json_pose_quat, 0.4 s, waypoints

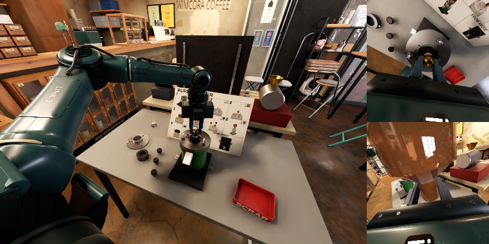R 553 -301 276, 41 91 1, 91 -41 0, 42. L 492 197 204, -1 0 -100, 48 -88 -1, 23. Base. Head 29 35. Camera 107 43 531, 72 39 -57, 48 -88 0
{"right": {"position": [0.553, -0.301, 0.276], "rotation": [0.386, -0.590, -0.382, -0.597], "gripper": 0.042}, "left": {"position": [0.492, 0.197, 0.204], "rotation": [0.002, -0.969, -0.246, 0.004], "gripper": 0.023}, "base": [0.000, 0.000, 0.000], "head": [0.501, 0.606]}

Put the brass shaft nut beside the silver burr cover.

{"right": {"rotation": [0.387, -0.590, -0.382, -0.597], "gripper": 0.032}, "left": {"position": [0.494, 0.198, 0.207], "rotation": [0.001, -0.774, -0.633, 0.000], "gripper": 0.015}, "head": [0.499, 0.605]}
